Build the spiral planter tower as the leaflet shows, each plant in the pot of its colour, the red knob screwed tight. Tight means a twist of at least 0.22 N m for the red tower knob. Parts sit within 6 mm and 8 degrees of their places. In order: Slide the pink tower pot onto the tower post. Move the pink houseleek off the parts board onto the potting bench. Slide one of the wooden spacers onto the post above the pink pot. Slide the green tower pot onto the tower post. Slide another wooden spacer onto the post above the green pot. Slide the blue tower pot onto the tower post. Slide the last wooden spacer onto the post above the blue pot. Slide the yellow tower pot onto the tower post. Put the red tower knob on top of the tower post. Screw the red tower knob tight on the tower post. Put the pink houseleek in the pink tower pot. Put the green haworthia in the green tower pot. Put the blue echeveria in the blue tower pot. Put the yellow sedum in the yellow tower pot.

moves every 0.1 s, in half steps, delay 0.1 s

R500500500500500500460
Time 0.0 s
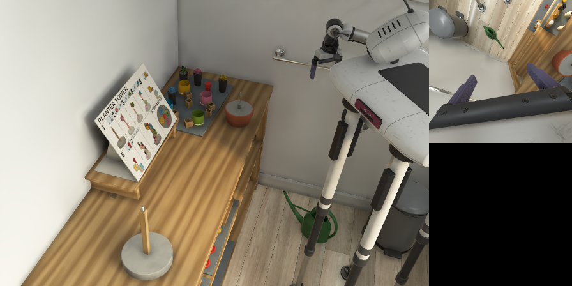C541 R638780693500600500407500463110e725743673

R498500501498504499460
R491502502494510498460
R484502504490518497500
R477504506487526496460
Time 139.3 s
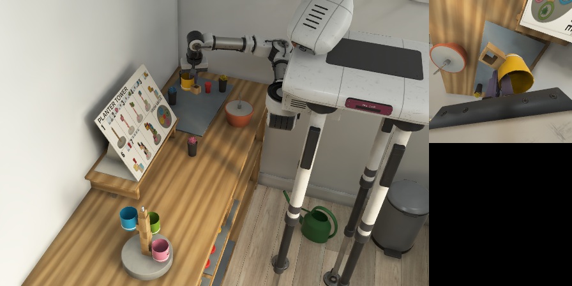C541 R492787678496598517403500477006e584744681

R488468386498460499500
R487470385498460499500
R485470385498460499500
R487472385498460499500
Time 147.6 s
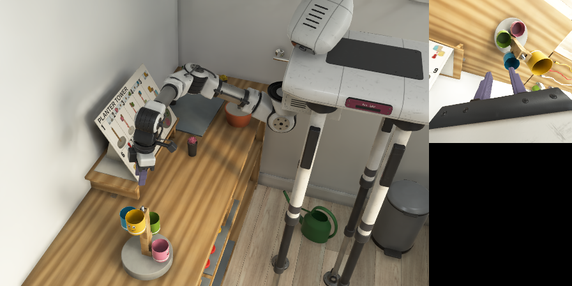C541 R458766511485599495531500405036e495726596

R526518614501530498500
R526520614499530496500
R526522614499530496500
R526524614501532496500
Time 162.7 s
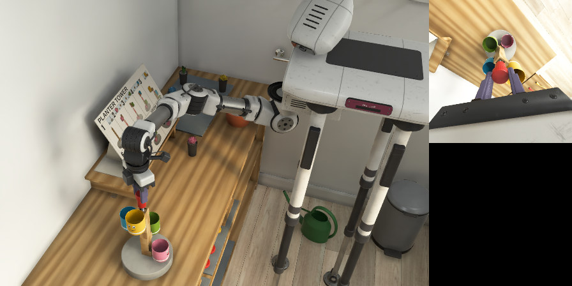C541 R460768491500600500560500420033e495732572

hold
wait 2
R502500501
hold
R501504502
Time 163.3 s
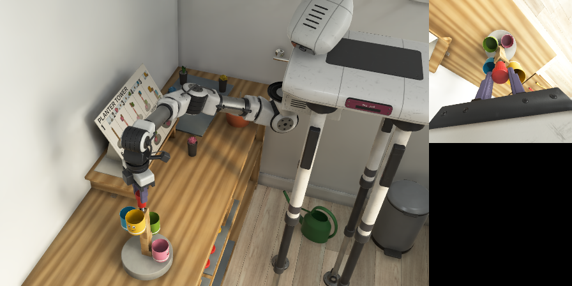C541 R461768491500600500560500420033e495732573

R501508502
R500512500
R501512498
R501512498
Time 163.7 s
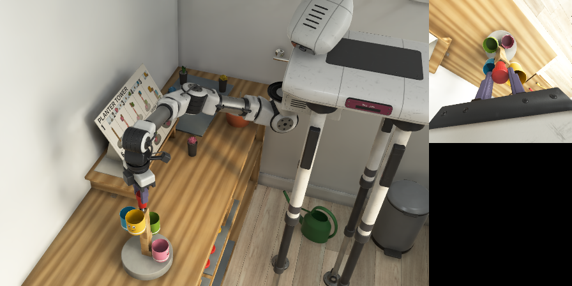C541 R461769492500600500560500420033e495732574

R500512500
hold
hold
hold
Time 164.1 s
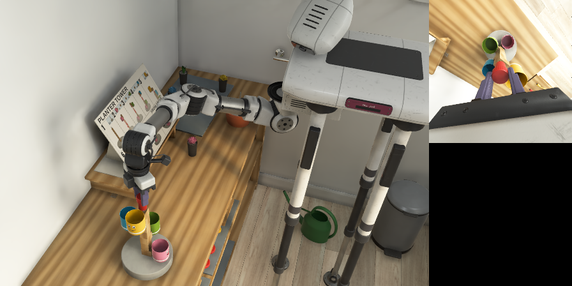C541 R461772491500600500560500420033e494733574

R500506500
R500510500
R500510500
hold
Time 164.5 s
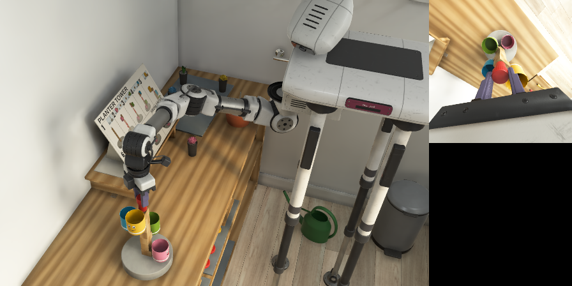C541 R461773491500600500560500420033e494734574

hold
R500504500500516500500
R500506500500538500500
R500506500500570500500
R500506500500598500500
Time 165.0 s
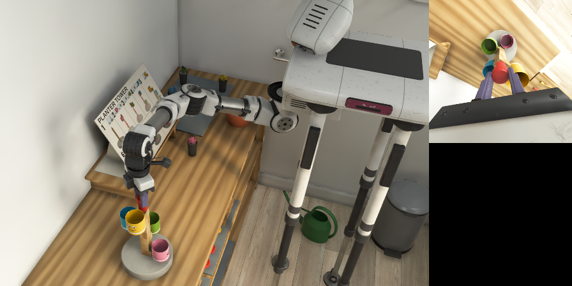C541 R461773491500600500550500413033e494734574

R500506500500612500500
R500506500500616500500e506484502
R500506500500616500500
R501506498500616500500
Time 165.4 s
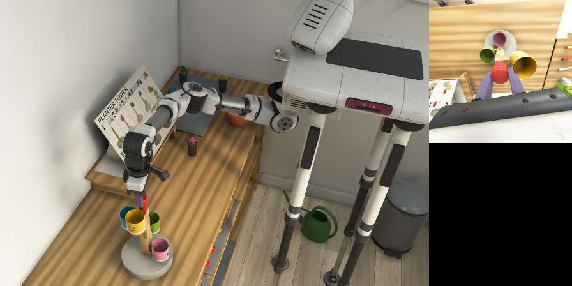C541 R461773492500600500477500403033e495731574

R501506498500616500500
R501506498500616500500
R499506498500616500500
R499506498500616500500
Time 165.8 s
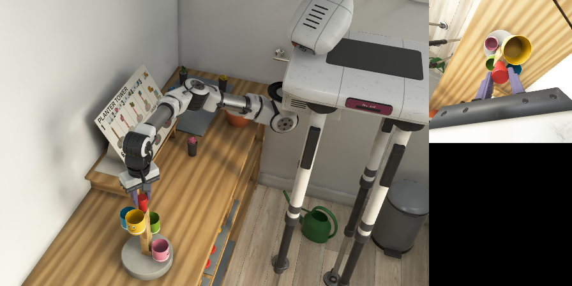C541 R461773492500600500413500451033e496728574

R499506498499616502500
R497506497499616502500
R497506497499616502500e500498500
R497506497499616502500
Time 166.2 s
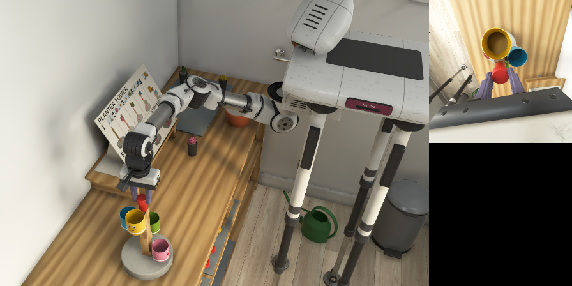C541 R461773492500600500405500531033e497726574

R495506496499616502500
R495506496499616502500e500504500
R494506498499616502500
R494504498499616502500
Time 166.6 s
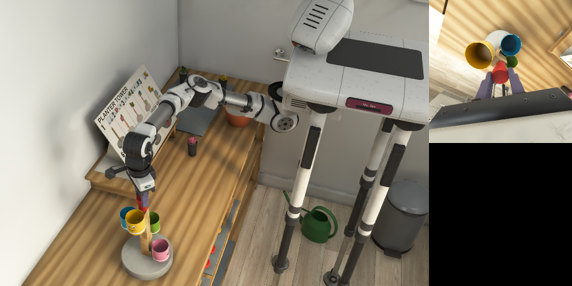C541 R461773492501600500458500591033e497725574

R494504498499616502500e498504501
R494504498499616502500
R494504500499616502500
R494504500501616502500e499502502
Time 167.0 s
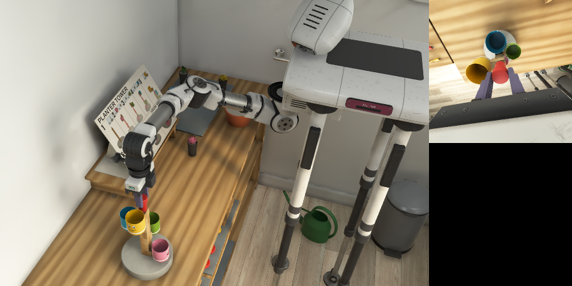C541 R461773491501600500538500593033e497725574

R494504500501616502500e496510501
R496504501499614502500
R495504503499598502500
R495504503500576500500
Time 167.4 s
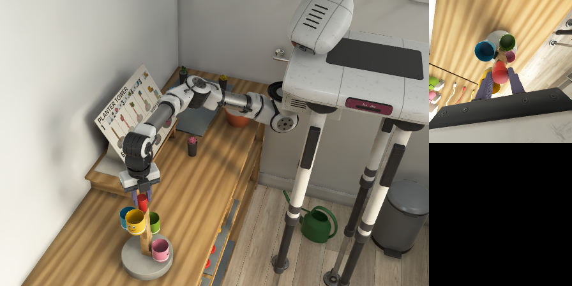C541 R461773491500600500593500536033e497725574

R497504503500544500500
hold
R497504503502504501500
hold
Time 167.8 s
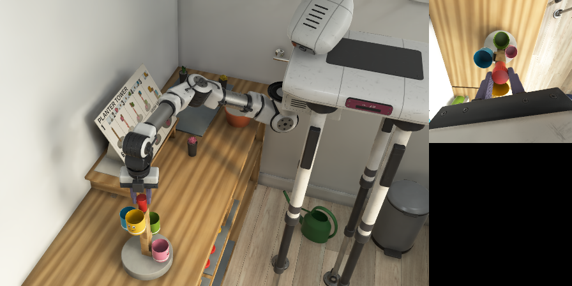C541 R461773491500600500600500501033e498724574

hold
R497504503500502500511
hold
R497504503502500501500
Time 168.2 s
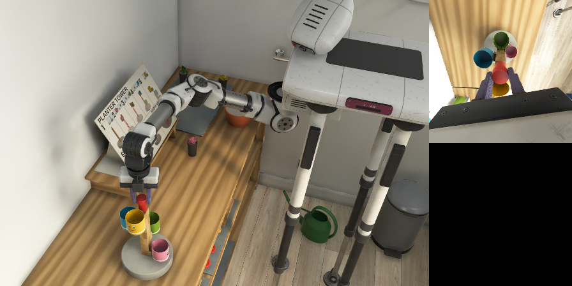C541 R461773491500600499600500500033e498724574

hold
hold
hold
R501500498499498502500
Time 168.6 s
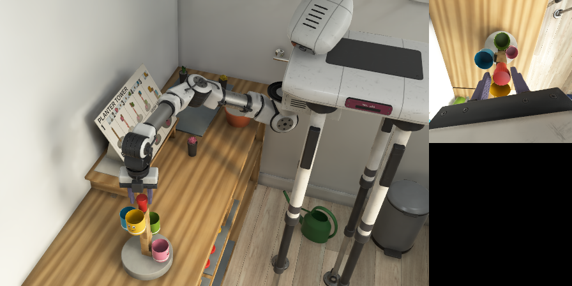C541 R461774492500600500600500501044e498724574

R502496499500484500500
R502494501500464500500
R502496501500432500500
R500498500500404500500
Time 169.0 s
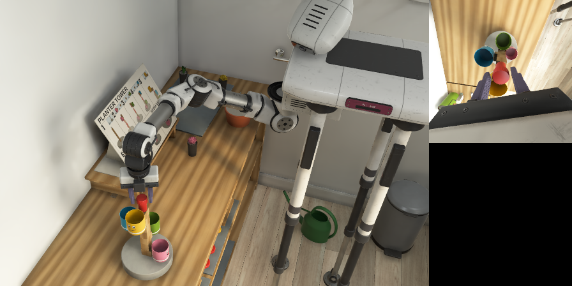C541 R461773491500600500598500519044e498724574

R500500500500392500500
R500500500500388500500
R500500500500388500500
R500500500500388500500
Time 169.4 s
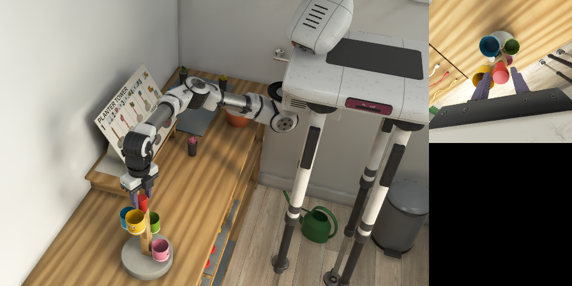C541 R461773492500600500557500582044e496727575

R500500500502388501500
R500502500502388501500
R501500498500388500500
R500500500500388500500
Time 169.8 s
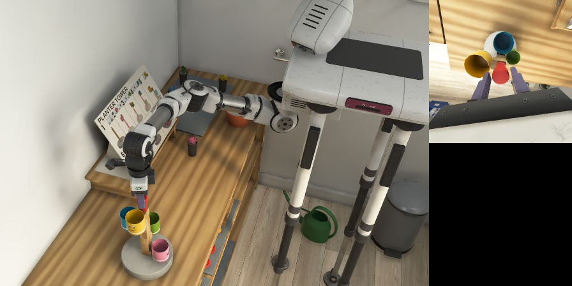C541 R461773491500600500480500598044e495730574

R500500500500388500500
R500500500500388500500
R500500500500388500500
R500500500500388500500
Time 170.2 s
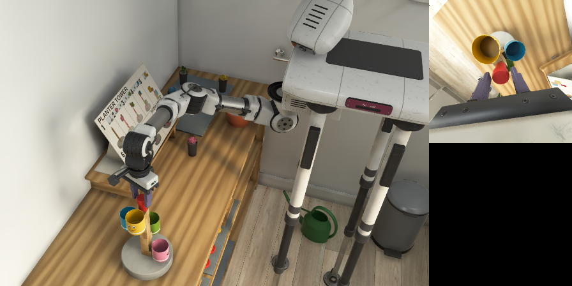C541 R461773491500600500415500553044e494732574

R500500500500388500500
R500500500502388501500
R500500500502388501500
R500502500500388500500
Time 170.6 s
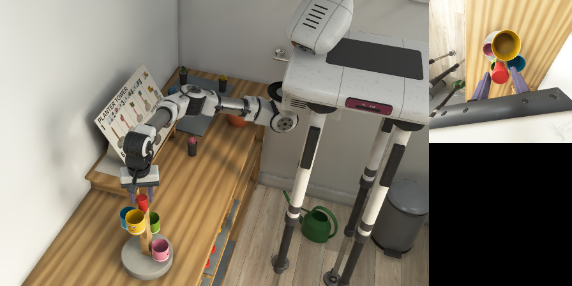C541 R461773492499600500403500475044e494734574

R500500500500388500500
R500500500500388500500
R500500500502388499500
R500500500502388499500
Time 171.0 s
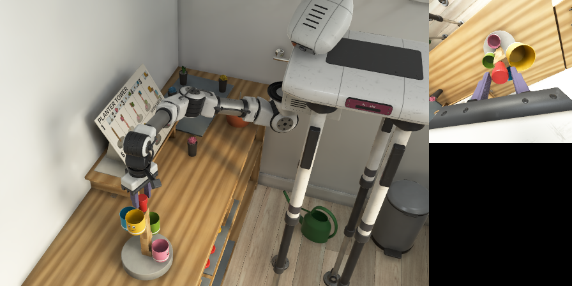C541 R461773491500600500452500413044e493736574

R501500498500388500500
R500500500500388500500
R500500500500388500500
R500500500500390500500
